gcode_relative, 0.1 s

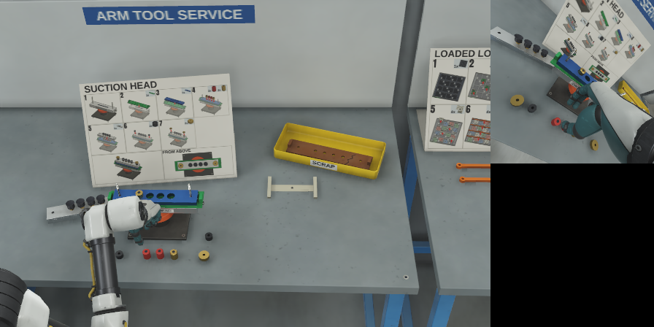R 458 -318 87, 0 0 -100, 100 -1 0, 34, tips 15 22 125, 24 71 125, 7 72 126, -10 40 66, -21 39 59. Base. Camera -596 -686 1379, 71 6 -70, 4 -100 -5

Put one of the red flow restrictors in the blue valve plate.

G91 G1 X-1.7 Y-0.1 Z-11.9
